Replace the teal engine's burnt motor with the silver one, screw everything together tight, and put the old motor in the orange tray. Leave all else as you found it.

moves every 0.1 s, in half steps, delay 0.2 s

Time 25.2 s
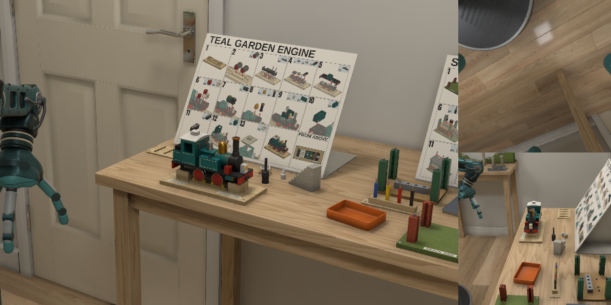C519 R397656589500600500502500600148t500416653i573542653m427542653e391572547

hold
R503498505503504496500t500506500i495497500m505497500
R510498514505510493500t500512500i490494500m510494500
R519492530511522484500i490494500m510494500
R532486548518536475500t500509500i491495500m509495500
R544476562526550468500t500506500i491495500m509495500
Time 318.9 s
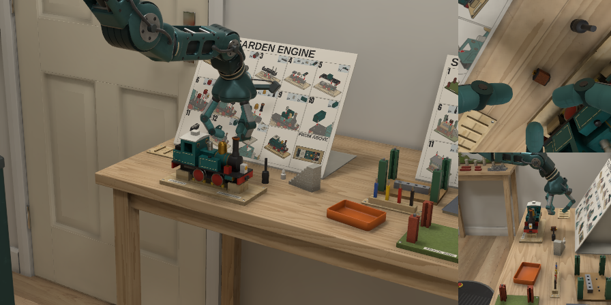C519 R500637663500600500455500411038t500471637i524514636m477513636e453562598

R498534500t500496500i499500500m500500501e496548497
R498516500t500504497m499501501e497536495
hold
Ri502501501
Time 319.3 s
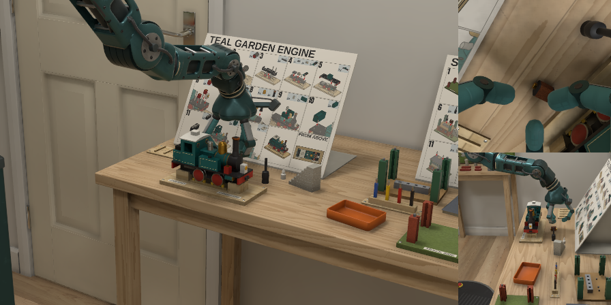C519 R500646663500600500455500411034t500469639i520511635m480511636e453571598

R500502498
hold
hold
R500508500
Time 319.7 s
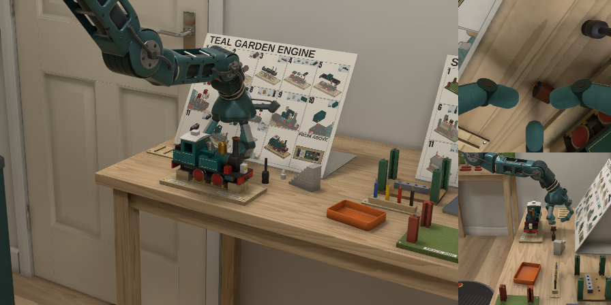C519 R501646663500600500455500411034t500474637i522513636m478513637e453571598

R500518498
R500524500
R500526500
R500524500
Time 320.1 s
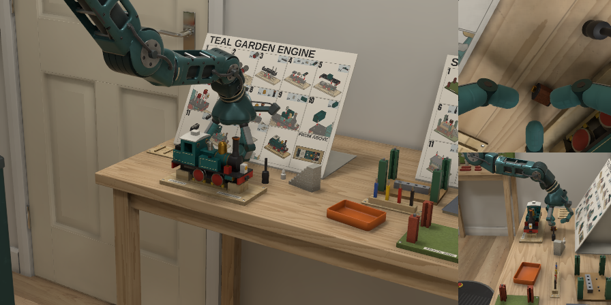C519 R501648663500600500455500411034t500474637i522513636m478513637e453570598

R500520500
R500512500
hold
hold
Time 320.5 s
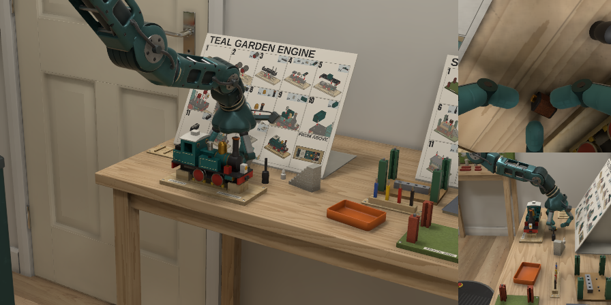C519 R501652663500600500455500411034t500474637i522513636m478513637e455568600

hold
Rt500505500i496498500m504497500
R500502500t500510500i492495500
Rt500505500i496498500
R500502500t500503500i496498500m505497500
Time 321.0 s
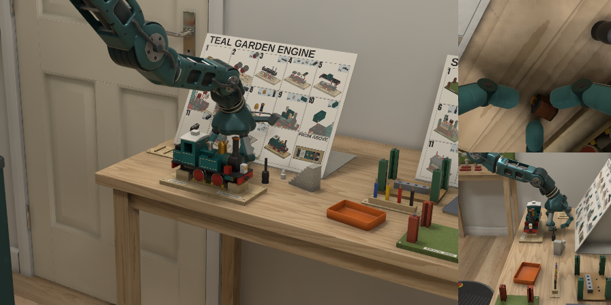C519 R501653663500600500455500411031t500476637i521512636m479512637e455568600

Rt500502500i497498500
Rm504498500
Rt500500499i498499499m502499499
Rt500501498i496497497m505497497
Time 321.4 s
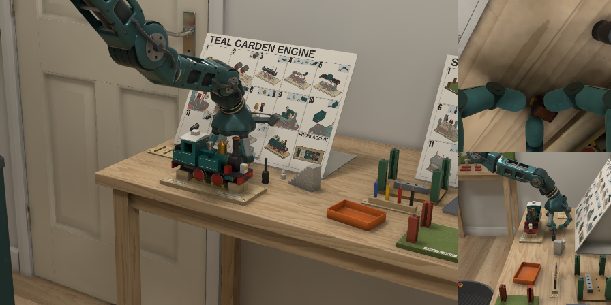C519 R500653663500600500455500411020t500482637i516509637m484509637e455568600

Rt500502497i493496495m507496495
Ri493496495
Rm507496495
hold
R500498500
R502482498
R507464493500498500500
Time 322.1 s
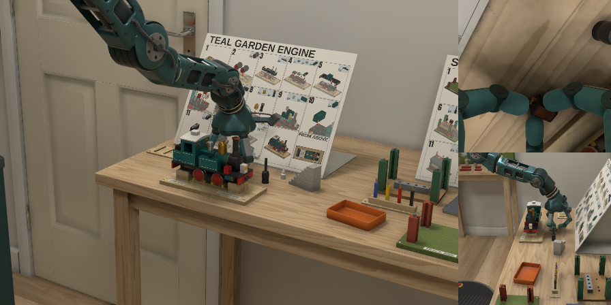C519 R501653663500600500455500411018t500485634i516509637m484509637e455568600

R525452474500496500500
R542448454500494500500
R559448437500492500500
R569448431500492500500
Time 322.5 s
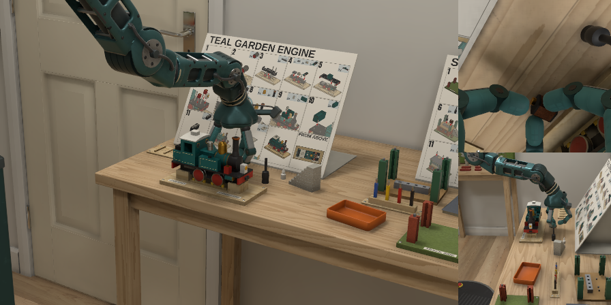C519 R504646660500600500457500410018t500485634i516509637m484509637e454572595

R574450425500492500500
R574450425498490500500
R574448425498490502500
R572448425500490502500
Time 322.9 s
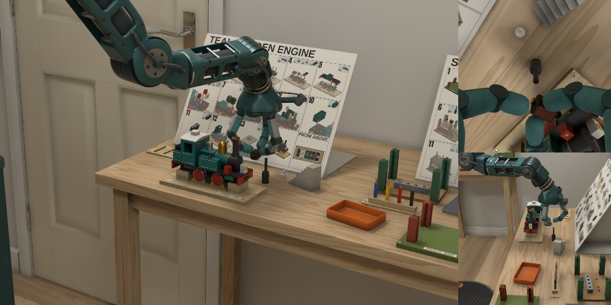C519 R518635645500600501462501407018t500485634i516509637m484509637e460572587

R572450425500490500500
R574448423498490500500
R574448425498492500500
R572448425500492500500
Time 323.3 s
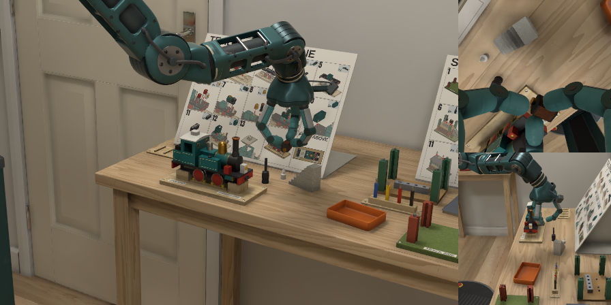C519 R533625630500600500469500405018t500485634i516509637m484509637e470568582

R572450425500490500500
R572448425500490500500
R569450429500492500500
R564454434500492500500
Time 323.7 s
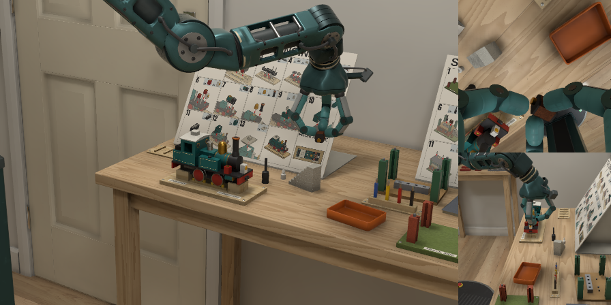C519 R548614615500600500476500403018t500485634i516509637m484509637e482558576

R549464448498494502500
R532476467498496500500
R515488484
hold
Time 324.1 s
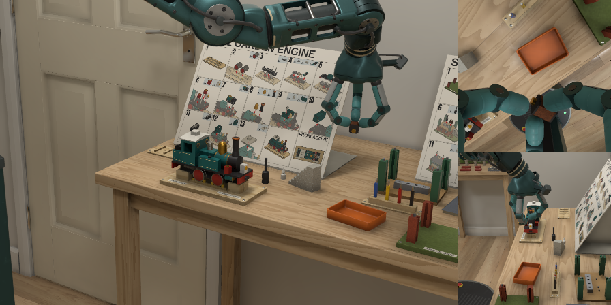C519 R560606602500600500481500402018t500485634i516509637m484509637e492547572

R500500500500500500500
hold
hold
hold
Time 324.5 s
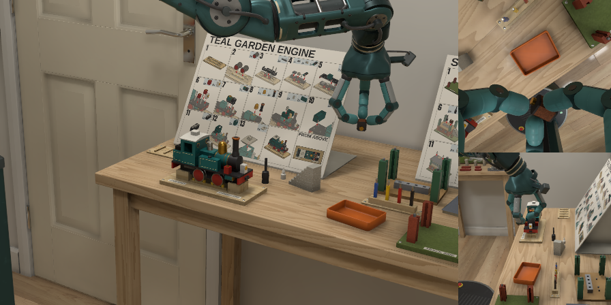C519 R561605601500600500481500402018t500485634i516509637m484509637e493546571

R498506500e500508500
R498520500e500520500
R498534500e500532500
R500546500e502536500
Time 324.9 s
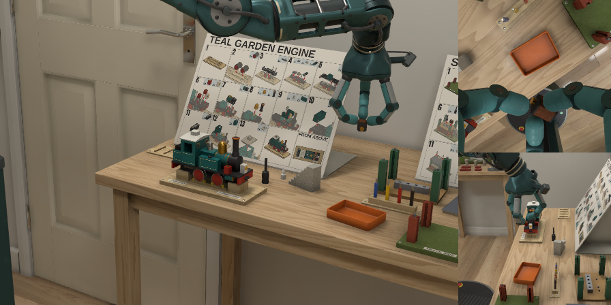C519 R561606601500600500481500402018t500485634i516509637m484509637e493547571

R502550500e502536500
R502546500e502538500
R500540500e500542500
R500536500e500542500
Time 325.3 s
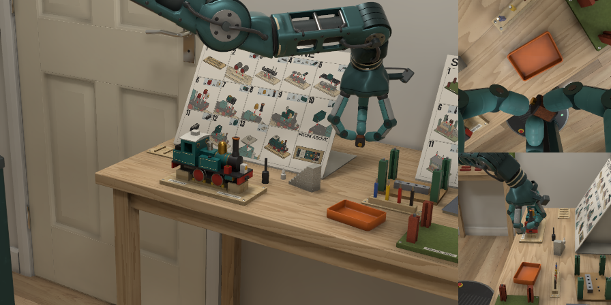C519 R561615601500600500481500402018t500485634i516509637m484509637e493555571

R498538500e500542500
R500538500e500540500
R500540500e500540500
R500540500e502540500
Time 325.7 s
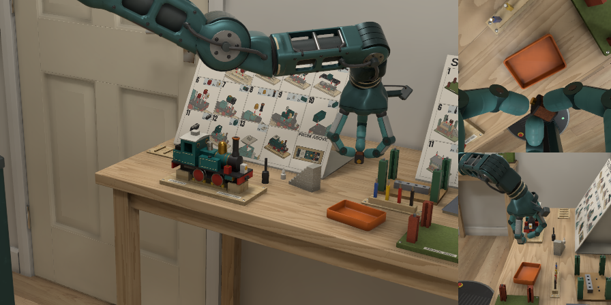C519 R561623601500600500481500402018t500485634i516509637m484509637e493564571

R500540502e500540500
R500540502e500540500
R500540500e500540500
R500538500e500540500
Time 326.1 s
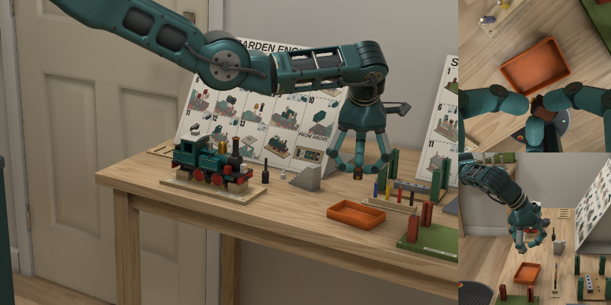C519 R561632601500600500481500402018t500485634i516509637m484509637e493572571

R500534500e500542500
R500524500e500538500
Re500522500
hold
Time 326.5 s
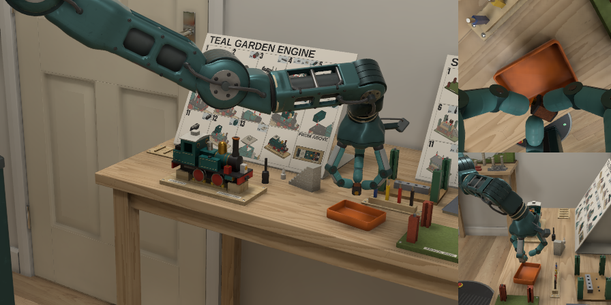C519 R561639601500600500481500402018t500485634i516509637m484509637e493580571

hold
hold
hold
R500514498
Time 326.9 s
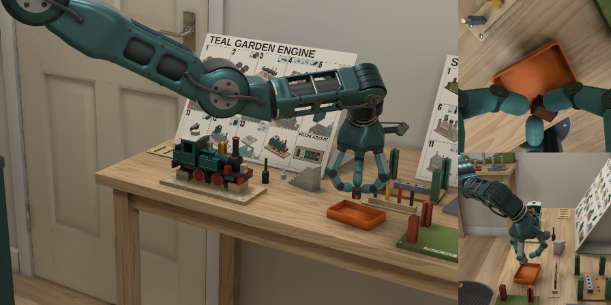C519 R561640601500600500481500402018t500485634i516509637m484509637e493581571

R501530496
R501546496
R500550498
R500542500
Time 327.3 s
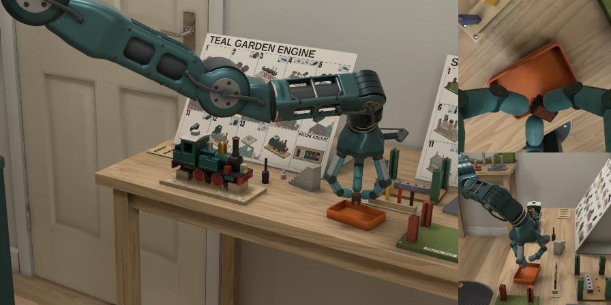C519 R561645601500600500481500402018t500485634i516509637m484509637e493580571

R500528500
R500514500
hold
hold
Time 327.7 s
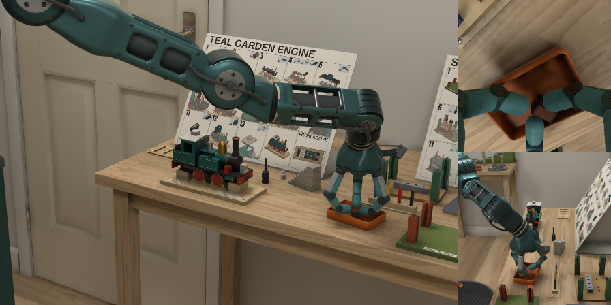C519 R561652601500600500481500402018t500485634i516509637m484509637e495576571

hold
Rt500499501i495497496m505497496
Rt500495502i500500498m500500498
Rt500493502i503502499m497502499
Rt500494502
Rm497502500
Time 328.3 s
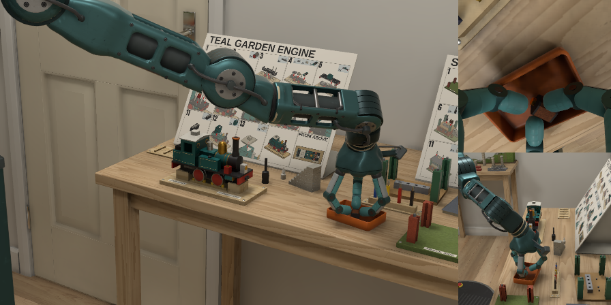C519 R561652601500600500481500402021t500481635i516510636m483510636e495576571

R500496500
R500484500
R500464500
R500438500
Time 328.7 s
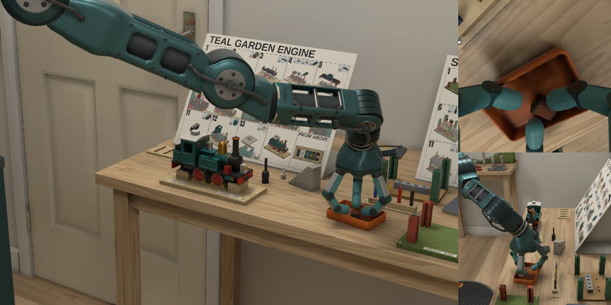C519 R561651601500600500481500402028t500478636i519511636m481511636e495578571

R500416500
R500406500
R498410498500500502500
R500430498
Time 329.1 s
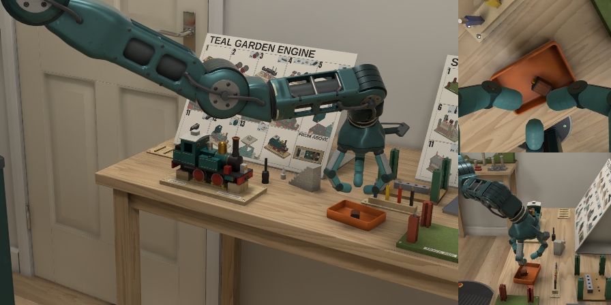C519 R561635601501600500481500402028t500478636i519511636m480511636e493581571

R500454500
R500476502
hold
hold
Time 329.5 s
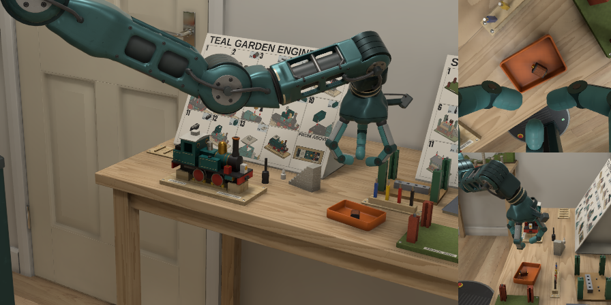C519 R561624601500600500481500402028t500478636i519511636m480511636e494579571

hold
hold
hold
hold
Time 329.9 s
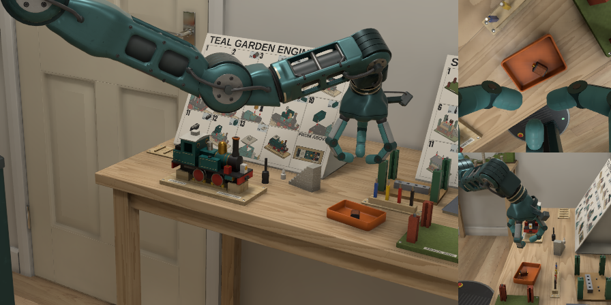C519 R561624601500600500481500402028t500478636i519511636m480511636e494578571

hold
hold
hold
hold
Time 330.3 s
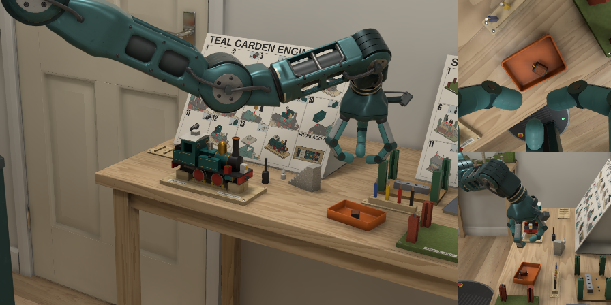C519 R561624601500600500481500402028t500478636i519511636m480511636e494578571

done
